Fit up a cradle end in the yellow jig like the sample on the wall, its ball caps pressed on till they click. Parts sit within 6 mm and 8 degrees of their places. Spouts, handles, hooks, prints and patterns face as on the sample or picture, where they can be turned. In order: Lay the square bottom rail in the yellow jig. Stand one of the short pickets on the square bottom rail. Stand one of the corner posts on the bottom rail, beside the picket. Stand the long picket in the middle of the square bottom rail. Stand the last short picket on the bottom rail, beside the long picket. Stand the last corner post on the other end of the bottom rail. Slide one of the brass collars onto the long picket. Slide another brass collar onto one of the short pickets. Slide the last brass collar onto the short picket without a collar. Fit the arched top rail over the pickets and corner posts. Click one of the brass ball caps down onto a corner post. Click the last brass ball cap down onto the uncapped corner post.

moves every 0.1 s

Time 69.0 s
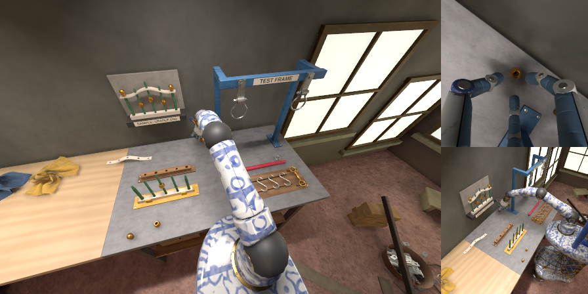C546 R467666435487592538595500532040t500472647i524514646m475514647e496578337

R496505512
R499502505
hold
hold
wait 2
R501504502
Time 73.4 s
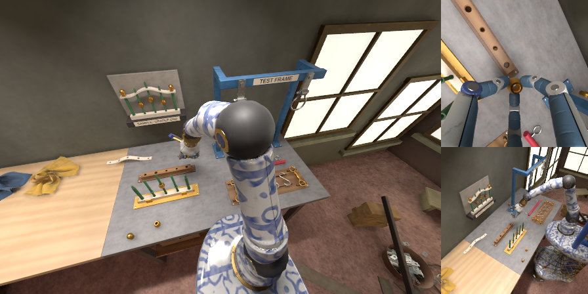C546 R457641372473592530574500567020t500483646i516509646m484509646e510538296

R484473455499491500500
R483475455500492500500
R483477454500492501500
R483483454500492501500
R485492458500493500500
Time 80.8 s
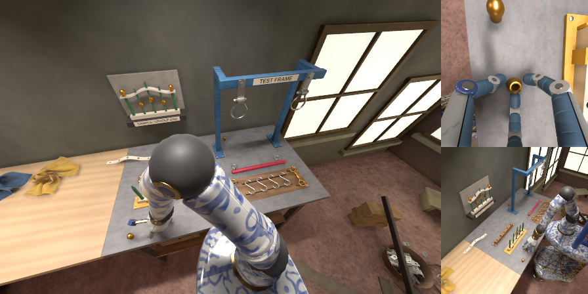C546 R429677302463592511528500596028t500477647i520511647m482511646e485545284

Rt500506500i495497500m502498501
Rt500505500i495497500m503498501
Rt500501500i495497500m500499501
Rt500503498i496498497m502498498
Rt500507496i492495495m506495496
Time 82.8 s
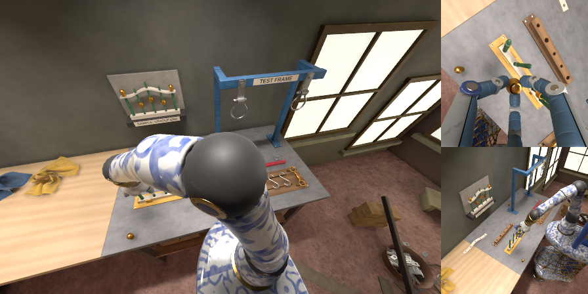C546 R421633325478593529580500560020t500482646i515509646m484510646e500536275

R489480528502515501500
R491491523501512501500
R495503515501507501500
R498509507501503500500
R500505502501501500500i491492495
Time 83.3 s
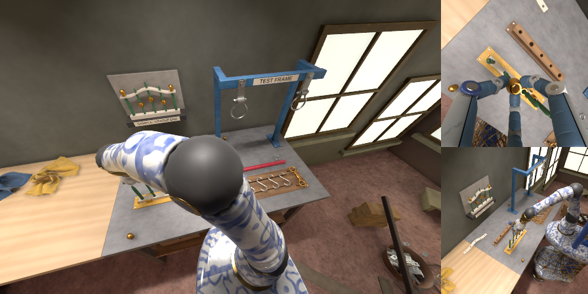C546 R418632333482592534588500548020t500482646i515509646m484510646e494539277

R500501500
hold
R500500500
R499502500
R498505499
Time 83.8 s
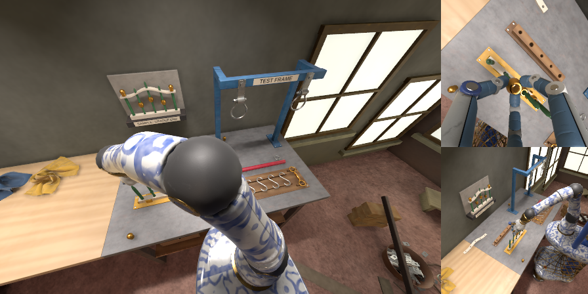C546 R417633333481592534588500548020t500482646i515509646m485510646e494539276

R498508499
R499511499
R500515500
R500520500
R500526500
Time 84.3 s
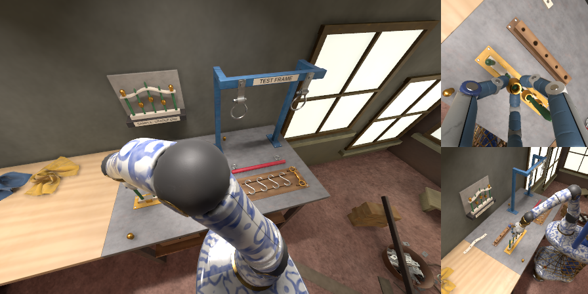C546 R417641333482592534588500548020t500482646i515509646m485510646e490541277

R500531500
R501533500
R501530500
R500524500
R500518500
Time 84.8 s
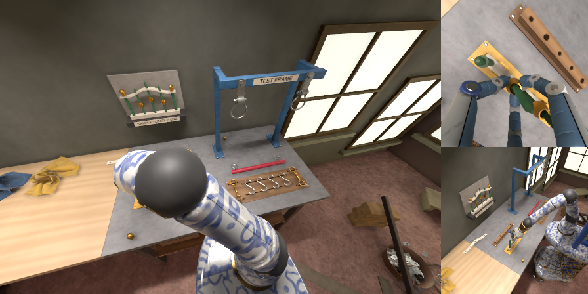C546 R417656333482592534588500548020t500482646i515509646m485510646e482545278

R500511499
R501505499
hold
hold
hold
Rt500504499i495496498m505497498
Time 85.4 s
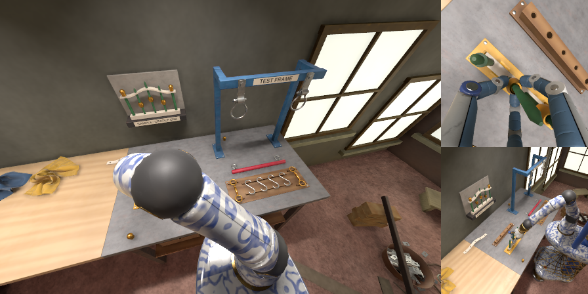C546 R417658333482592534588500548020t500482646i515509646m485510646e481546278

Rt500501500i499500500m501500500
Rt500499500i501500500m499500500
Rt500499500i501501500m498501500
Rt500498499i502501499
Rt500498499i502501499m498501499
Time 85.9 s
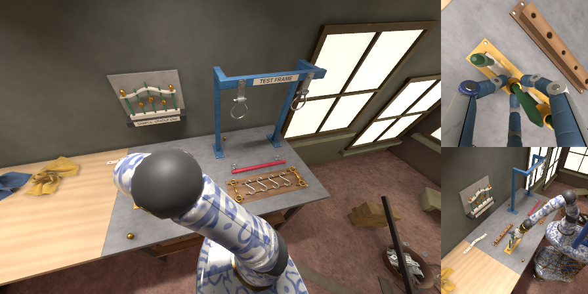C546 R417658333482592534588500548025t500480646i517510647m483511646e481546278

hold
Rt500498500i502501500m499500500
R500494500t500497500i504502500m497501501
R500484500m497501501
R500470500
R500457500t500499501
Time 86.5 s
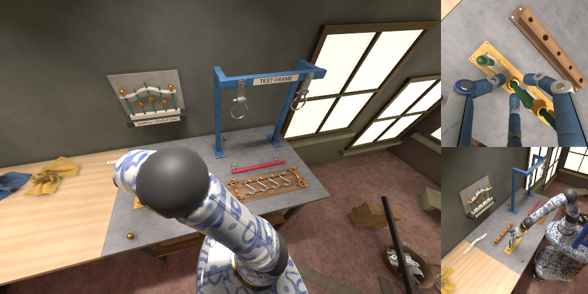C546 R417652333481592534588500548033t500476646i521512646m479512646e484544278

R500453500
R501458499
R501466494
R504473485
R505482479
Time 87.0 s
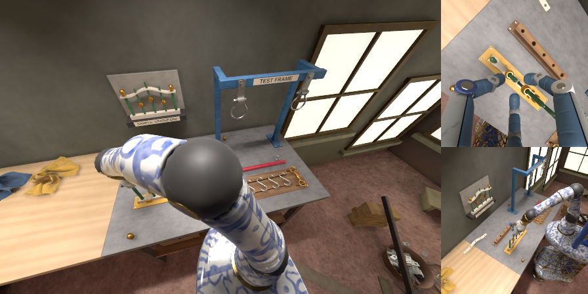C546 R418632330481592534588500548034t500475647i522513646m479512646e495538275

R506494478
R504502484
R502503492
hold
hold
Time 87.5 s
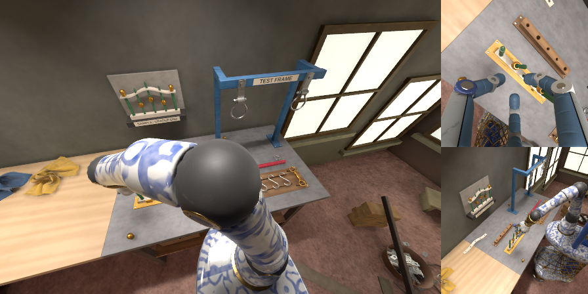C546 R419631323481592534588500548034t500475647i522513646m479512646e498537273

hold
B501503500
B503511500
B507523500
B511535500
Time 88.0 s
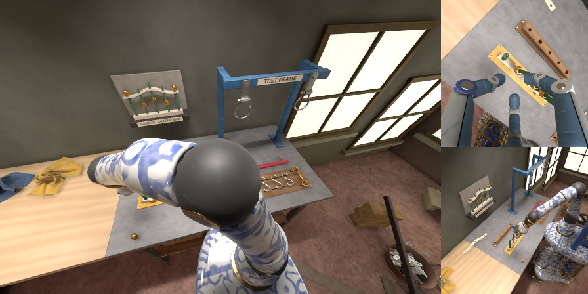C546 R419631323481592534588500548034t500475647i522513646m479512646e500537273

B513544500
B514549500
B515551500
B515549499
B513543499
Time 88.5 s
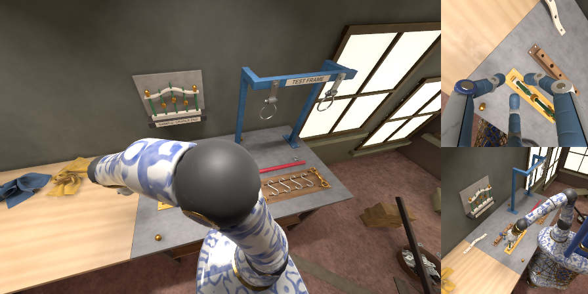C546 R419631323482592534588500548034t500475647i522513646m479512646e501537272

B511536500
B507525500
B504512500
hold
B500500500
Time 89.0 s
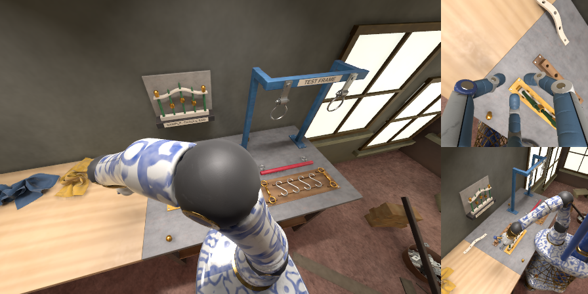C546 R419631323482592534588500548034t500475647i522513646m479512646e498537273

B500502500
B501504500
B501505500
B502505500
B502506500
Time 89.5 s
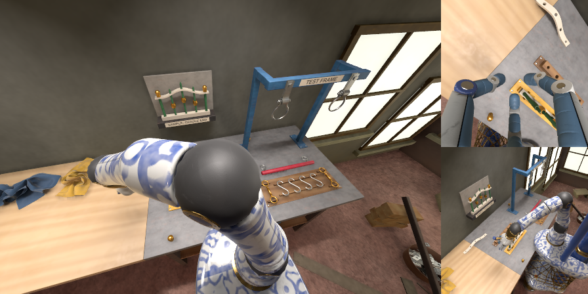C546 R419631323481592534588500548034t500475647i522513646m479512646e498537273

B502507500
B502508500
B503508500
B503509500
B503510500
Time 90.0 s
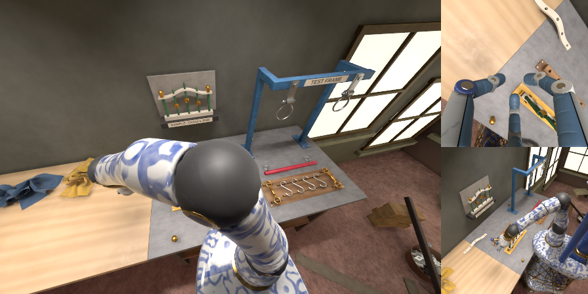C546 R419631323481592534588500548034t500475647i522513646m479512646e499537272

B503510500
B503510500
B503511500
B503511500
B503511500
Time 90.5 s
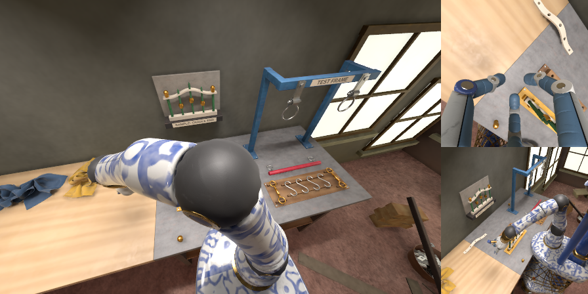C546 R419631323482592534588500548034t500475647i522513646m479512646e499537273

B503510500
B503510500
B503510500
B503510500
B503510500
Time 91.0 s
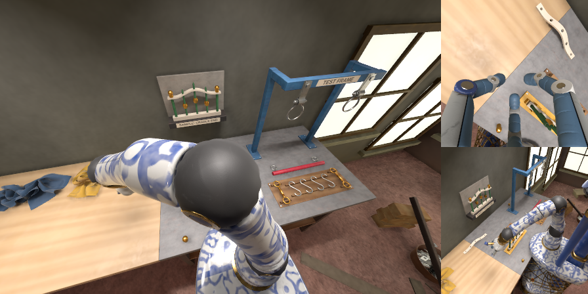C546 R419631323482592534588500548034t500475647i522513646m479512646e499537273

B503509500
B502508500
B502507500
B502507500
B502506500
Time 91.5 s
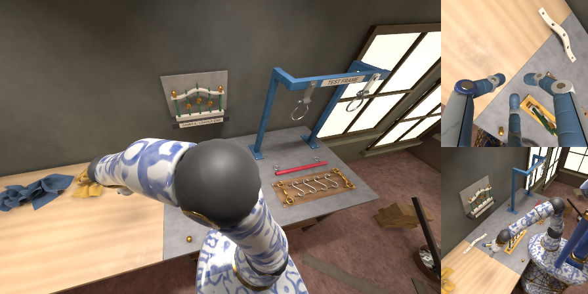C546 R419631323482592534588500548034t500475647i522513646m479512646e498537273

B502505500
B501504500
hold
B500501500
hold
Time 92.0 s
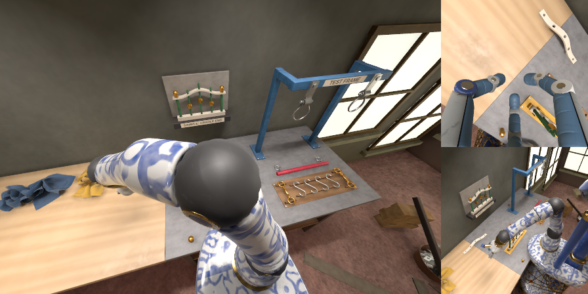C546 R419631323482592534588500548034t500475647i522513646m479512646e498537273

B501501500
B501502500
B501503500
B501503500
B501503500
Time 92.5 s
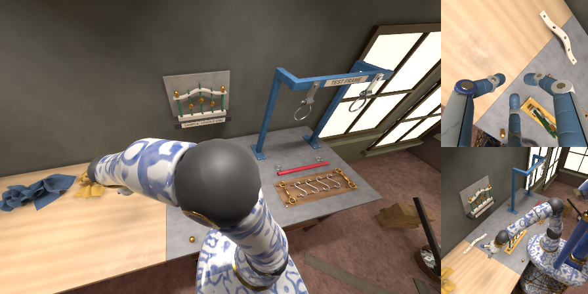C546 R419631323482592534588500548034t500475647i522513646m479512646e498537273

B501504500
B501505500
B501505500
B502505500
B502505500
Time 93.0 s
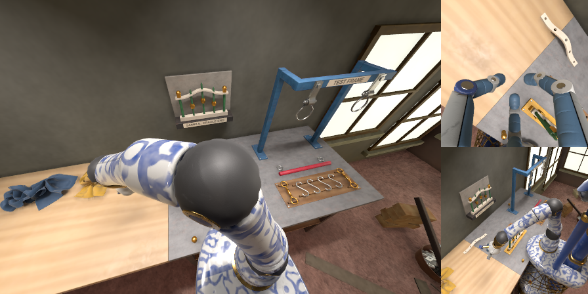C546 R419631323481592534588500548034t500475647i522513646m479512646e498537273

B501505500
B501504500
B501503500
hold
B500501500
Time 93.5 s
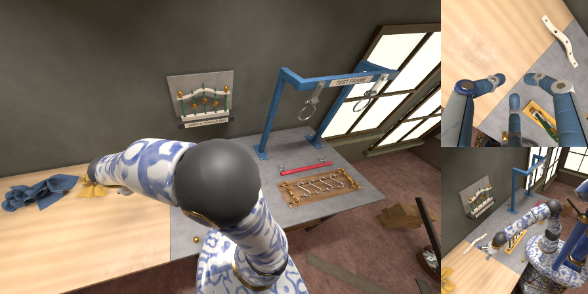C546 R419631323482592534588500548034t500475647i522513646m479512646e498537273

hold
hold
hold
R504494506501497499500t500499499m499501500
R508489513501494498500t500497499i502501500m497502500
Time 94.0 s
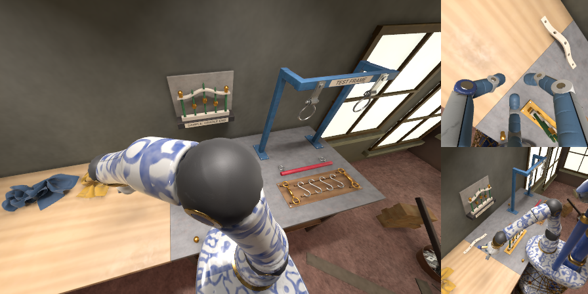C546 R420629325481592534586499550034t500475647i522513646m479513646e499536273

R515494524502489496500t500497500
R521503531503485495500
R523511534504483494500
R522514534504482494500
R520517532504482494500
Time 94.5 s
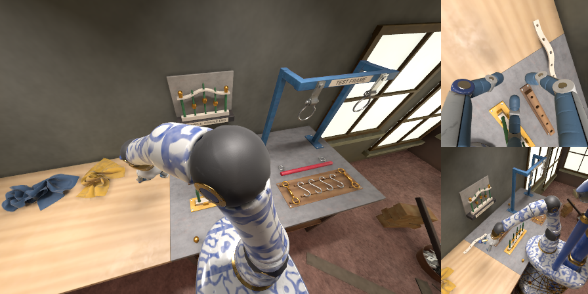C546 R430633341480592534569488572039t500472647i524514646m476514646e502536278

R519518531504482494500
R518517530505482494500
R517517530505482494500
R516517529504482494500
R515517529504482493500
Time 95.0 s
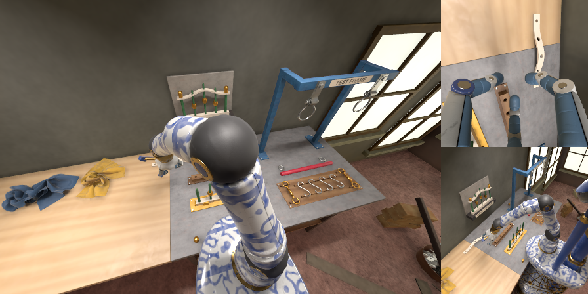C546 R439642356479592534540476588039t500472647i524514646m476514646e500538286

R514517529505482493500
R512517529505482494500
R512516530504482494500
R512516532504482494500
R511516532505482494500
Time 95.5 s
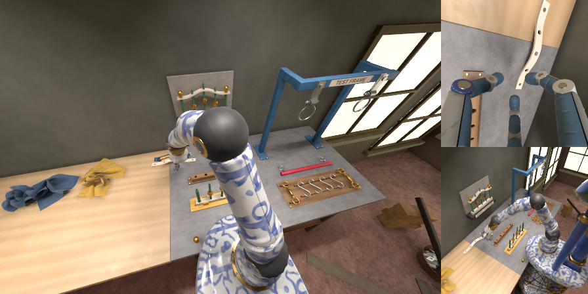C546 R446651372479591534507466594040t500472647i524514646m476514646e499542299

R509515532505482494500
R509515533505482494500
R508515535505482494500
R507515537505482494500
R506515538505482494500
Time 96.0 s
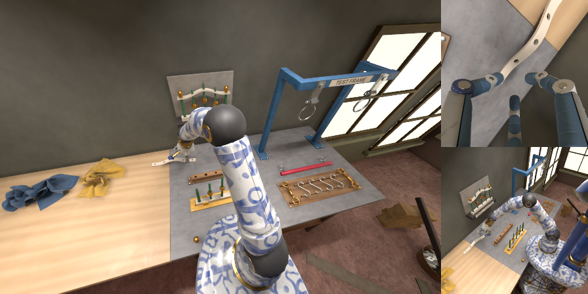C546 R450659390478591535473460588040t500472647i524514646m476514646e501550315

R505516540505482494500
R504516540504483494500
R503515532504487496500
R501513522503491497500
R500508511
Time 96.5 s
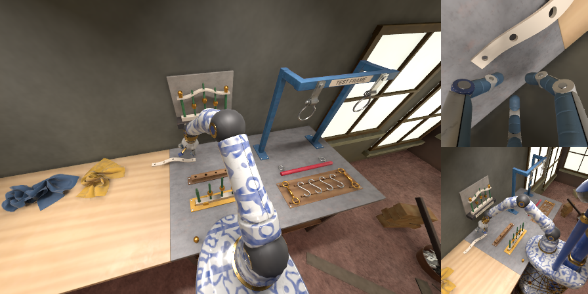C546 R451667406477591535450458576040t500472647i524514646m476514646e504562329

hold
R500500501
hold
R500501500
R501508500
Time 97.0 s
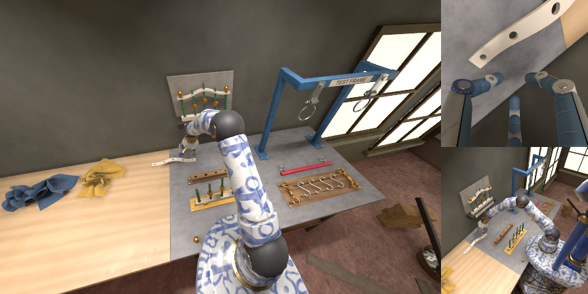C546 R451667407477591535450458576040t500472647i524514646m476514646e503563330

R501515501
R500519500
R500517496499500499500
R502511489498500498500
R503505484497500498500
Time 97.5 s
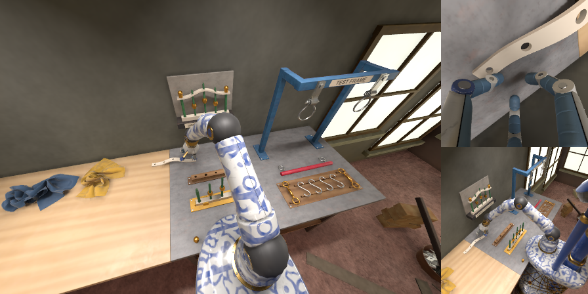C546 R452675405478592533449460576039t500473647i524514646m476514646e501566332

R503500481496500498500
R503500480496500498500
R502500480497500498500t500498500
R502500480497500498500t500495500i503502500m498501500
R500500480497500498500t500488500i507504500m493504500
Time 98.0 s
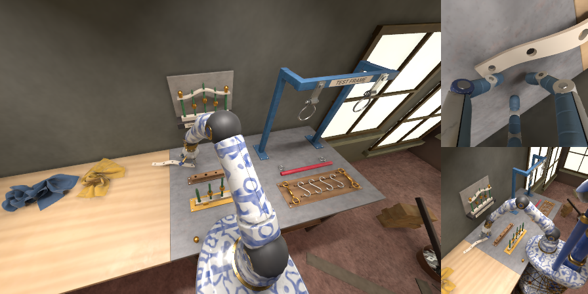C546 R453676394481594528448466579042t500471646i525514646m475515646e501562328

R500499482497500498500t500487500i508505500m492504500
R499494491t500489500
R499489500t500493500
R500490504t500497500
Rt500503500
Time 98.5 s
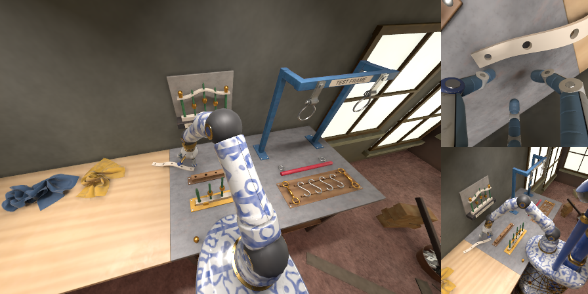C546 R453672392483595526448469579061t500459646i532519646m468518646e501559326

hold
R500500500t500504500
R500499500
R497494499498502500500
R494489499496505500500
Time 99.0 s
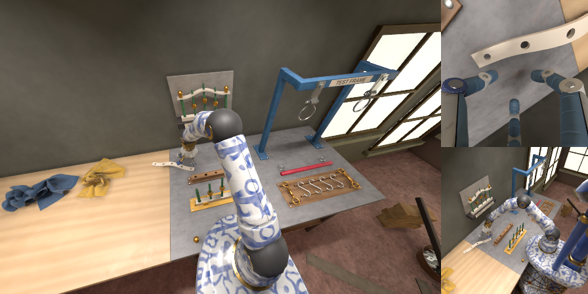C546 R452671391483595525449470581058t500463646i532519646m468518646e501559325

R489487498494509500500
R485488497492512500500
R482490496491514500500
R482491496491515499500
R482493496491515499500
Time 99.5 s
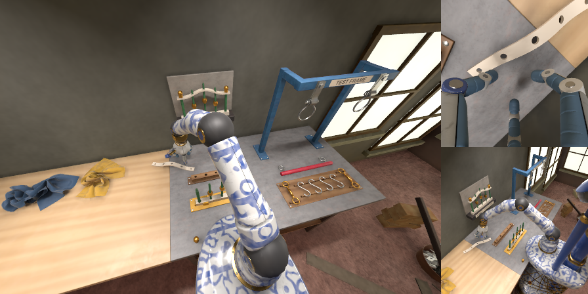C546 R444665389488598514469483594058t500463646i532519646m468518646e496562325

R483494497491515499500
R483495497491515498500
R483496497491515497500
R482497497492515497500
R482497497492516497500
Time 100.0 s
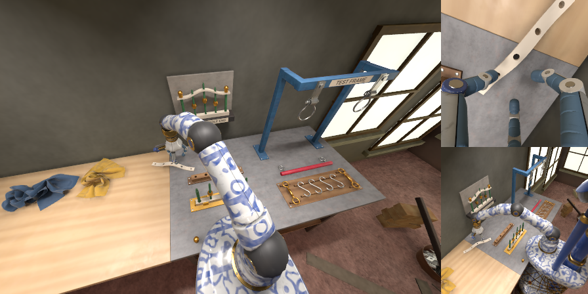C546 R435663387494600500496500600058t500463646i532519646m468518646e488571327

R481498496492515497500
R482501496493514497500
R485505497495511497500
R491507498496507498500
R495506499498504499500
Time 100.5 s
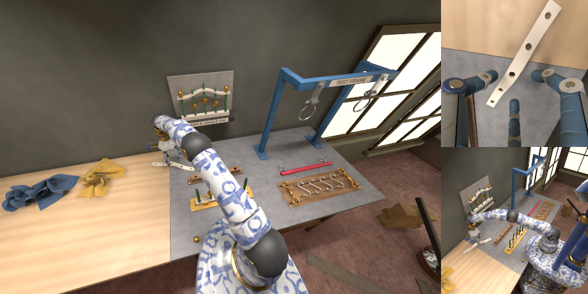C546 R428665385498599490516510598058t500463646i532519646m468518646e480583330

hold
hold
hold
R501508500t500502500i498499500m502499500
R500516499t500501500
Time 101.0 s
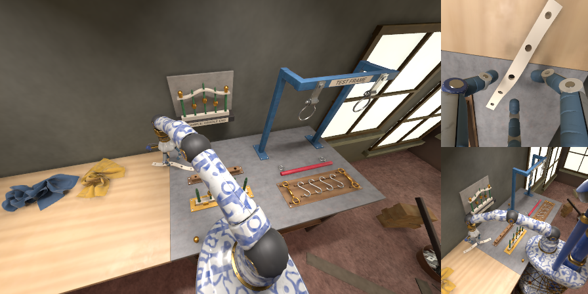C546 R428667385499600490517510598057t500464646i532518646m468518646e480585331

R500520499t500505499i494496499m506497499
R500519500t500503500i497498500m503499500
R500512500i497498499m504498499
Rt500500501i500500501m500500501
Rt500501500i498499500m502498500
Rt500500501i501501501m499501501
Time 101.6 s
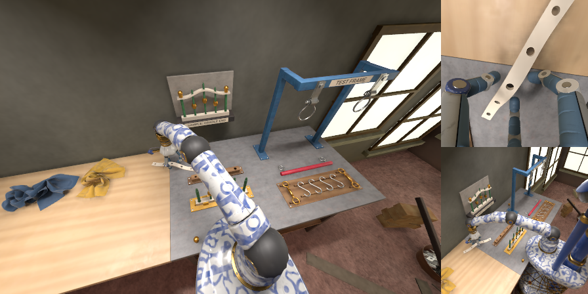C546 R428674385498600490517510598048t500467646i527516646m473516646e479588331

Rt500502500i499499500m501499500
Rt500508500i494497500m506497500
Rt500513500i490494500m510494500
Rt500512500i490494500m510494500
Rt500502499i497498499m503498499
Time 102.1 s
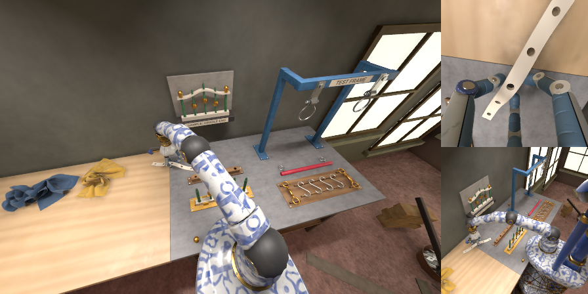C546 R428673385498600490517510598032t500476648i520512647m480512647e479588331

Rt500505496i493496496m507496496
Rt500511494i487492492m513492492
Rt500514494i485490491m516490491
R500498500t500515494i486490492m515490492
R501493499t500515494
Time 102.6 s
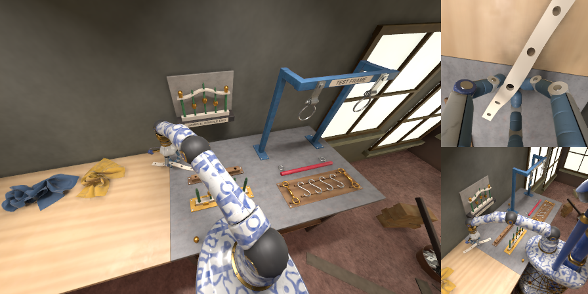C546 R428674385499600490517510598021t500476646i512510643m489511643e479588331

R502486497i490491495m509491495
R508479489500498500500
R514474480500497500500
R522470470500496500500
R527467464499495500500
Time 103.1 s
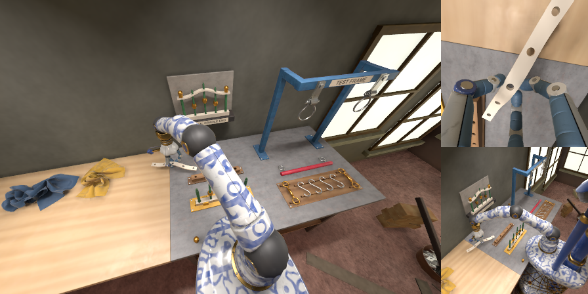C546 R435662376499600491512509599020t500476646i511510643m489510643e484572325

R532466463499494500500
R534466464499494500500
R537466466499493499500
R538467468499493499500i493490495m507490495
R540467469499493499500i492491494m508491494
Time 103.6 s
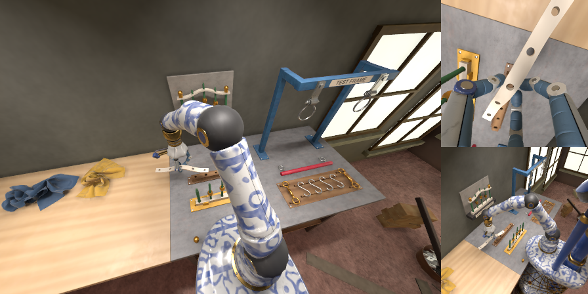C546 R453645358499600491500509600020t500476646i511510643m490510643e499548310

R542468471499493499500
R544468473499493499500
R545470475499493499500
R547471477499492499500
R549473479499492499500
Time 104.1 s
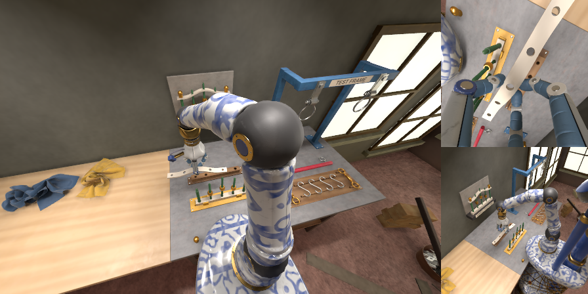C546 R475630345501600492487508599020t500476646i511510643m490510643e515535290

R551476481498493499500
R552481481498494499500
R548490483499495500500
R540499485499496500500
R526507491499497499500
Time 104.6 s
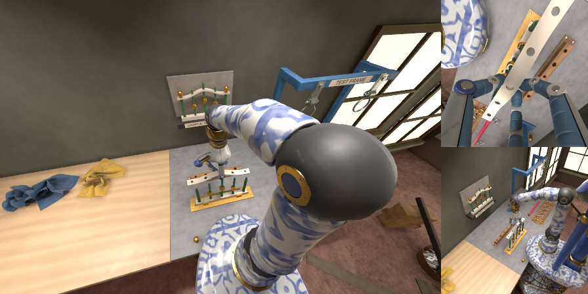C546 R499625336501600491478509597019t500476646i511510643m490510643e526531273

R512511496
R504508499
hold
hold
hold
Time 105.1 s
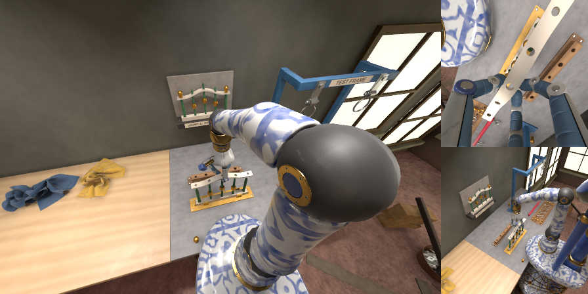C546 R501628335502600490477510597019t500476646i511510643m490510643e527531272

R500502501
R500505501499500500500
R500508500
R500510500499500500500
R500511500
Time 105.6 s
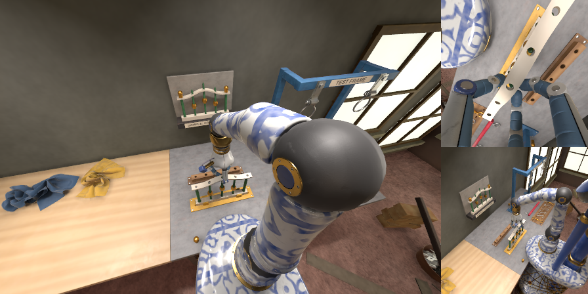C546 R501632335502599489477511597019t500476646i511510643m490510643e526531275

R500512500
R500512500
R500511500
R500511500
R500510500
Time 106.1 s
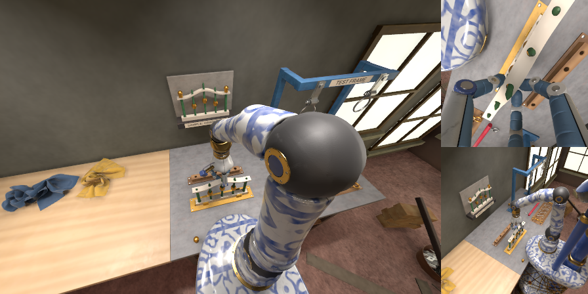C546 R501639335502599489477511597019t500476646i511510643m490510643e524532278

R500506500
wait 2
R500501500t500508497i496496498m503496498
Rt500501500i500500501m500500501
Rt500499500i501500500m499500500
Rt500498500i502500500m498500500
Rt500498500i503501500m498501500
Rt500498499i503501500m497501500
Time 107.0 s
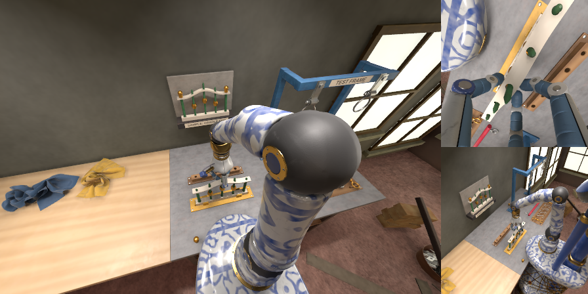C546 R500640335502599489477511597023t500473647i512511643m489511642e524532279

Rt500497499i504502500m496502500
Rt500498500m497501500
Rt500500501i505502501m495502501
Ri507502503m493502503
R500494500t500499500i509502503m490503503
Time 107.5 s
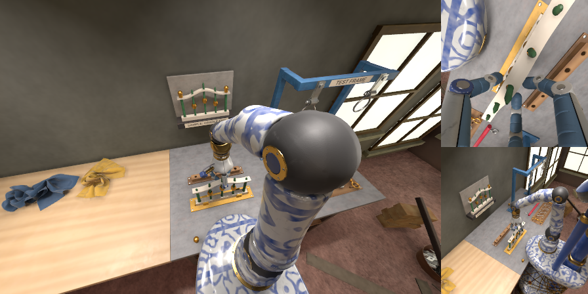C546 R500640335502599489477511597032t500471647i518513644m483513643e524532279

R500485500t500498500i508502503m491502503
R500473500
R500462500i504501501m496501501
R500462500
R501474499
